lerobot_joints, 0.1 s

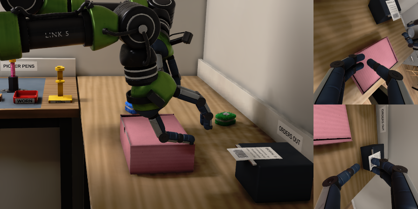R joints -8 -10 105 2 -85 7, 519 -164 117, 76 5 -64, 65 -4 76, 26, tips 0 -22 145, 12 21 146, -12 21 146. L joints 1 9 81 64 -105 57, 517 66 133, 16 -50 -85, -55 -76 34, 5, tips 0 11 145, 12 -11 146, -12 -11 146. Torso joints 808. Base. Camera 275 -1004 410, 19 94 -27, 98 -18 4
{"right_j1.pos": -8.0, "right_j2.pos": -10.1, "right_j3.pos": 104.9, "right_j4.pos": 2.0, "right_j5.pos": -84.6, "right_j6.pos": 7.4, "right_grip.pos": 20, "right_thumb_x.pos": 0.0, "right_thumb_y.pos": -21.9, "right_thumb_z.pos": 145.0, "right_index_x.pos": 11.5, "right_index_y.pos": 20.6, "right_index_z.pos": 146.5, "right_middle_x.pos": -11.5, "right_middle_y.pos": 21.1, "right_middle_z.pos": 146.3, "left_j1.pos": 1.4, "left_j2.pos": 8.8, "left_j3.pos": 81.4, "left_j4.pos": 63.6, "left_j5.pos": -104.6, "left_j6.pos": 56.6, "left_grip.pos": 4, "left_thumb_x.pos": 0.0, "left_thumb_y.pos": 11.3, "left_thumb_z.pos": 144.9, "left_index_x.pos": 11.5, "left_index_y.pos": -10.6, "left_index_z.pos": 146.4, "left_middle_x.pos": -11.5, "left_middle_y.pos": -11.0, "left_middle_z.pos": 146.3, "t1.pos": 808.2, "forward.pos": 0.0, "left.pos": 0.0, "turn_left.pos": 0.0}

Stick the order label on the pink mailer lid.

{"right_j1.pos": -5.6, "right_j2.pos": -7.4, "right_j3.pos": 98.5, "right_j4.pos": -1.6, "right_j5.pos": -76.2, "right_j6.pos": 6.8, "right_grip.pos": 21, "right_thumb_x.pos": 0.0, "right_thumb_y.pos": -21.9, "right_thumb_z.pos": 145.7, "right_index_x.pos": 11.5, "right_index_y.pos": 21.3, "right_index_z.pos": 147.1, "right_middle_x.pos": -11.5, "right_middle_y.pos": 21.4, "right_middle_z.pos": 146.9, "left_j1.pos": 1.4, "left_j2.pos": 8.9, "left_j3.pos": 81.2, "left_j4.pos": 63.5, "left_j5.pos": -104.5, "left_j6.pos": 56.6, "left_grip.pos": 3, "left_thumb_x.pos": 0.0, "left_thumb_y.pos": 12.2, "left_thumb_z.pos": 144.9, "left_index_x.pos": 11.5, "left_index_y.pos": -11.6, "left_index_z.pos": 146.4, "left_middle_x.pos": -11.5, "left_middle_y.pos": -12.0, "left_middle_z.pos": 146.3, "t1.pos": 808.2, "forward.pos": 0.2, "left.pos": 0.0, "turn_left.pos": 0.0}
